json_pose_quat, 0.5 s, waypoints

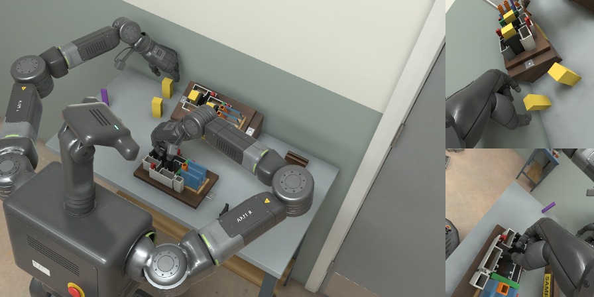R 405 27 92, -1 0 -100, 1 100 0, 4, tips 15 33 125, 16 61 125, 7 44 74, -10 40 66, -22 39 59. L 676 202 93, 34 5 -94, -15 99 0, 32, tips 15 -14 124, 15 -79 125, 7 -43 74, -10 -41 66, -21 -39 60. Base. Camera -345 -509 1277, 57 27 -78, 50 -86 7
{"right": {"position": [0.405, 0.027, 0.092], "rotation": [0.003, -0.007, -1.000, 0.002], "gripper": 0.004, "thumb": [0.015, 0.033, 0.125], "index": [0.016, 0.061, 0.125], "middle": [0.007, 0.044, 0.074], "ring": [-0.010, 0.040, 0.066], "little": [-0.022, 0.039, 0.059]}, "left": {"position": [0.676, 0.202, 0.093], "rotation": [0.172, -0.072, 0.982, 0.013], "gripper": 0.032, "thumb": [0.015, -0.014, 0.124], "index": [0.015, -0.079, 0.125], "middle": [0.007, -0.043, 0.074], "ring": [-0.010, -0.041, 0.066], "little": [-0.021, -0.039, 0.060]}, "base": [0.000, 0.000, 0.000]}

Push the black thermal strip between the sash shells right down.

{"right": {"position": [0.405, 0.027, 0.081], "rotation": [0.002, -0.007, -1.000, 0.001], "gripper": 0.005, "thumb": [0.015, 0.032, 0.124], "index": [0.015, 0.060, 0.125], "little": [-0.021, 0.039, 0.059]}, "left": {"thumb": [0.014, -0.015, 0.124], "middle": [0.007, -0.044, 0.073]}}
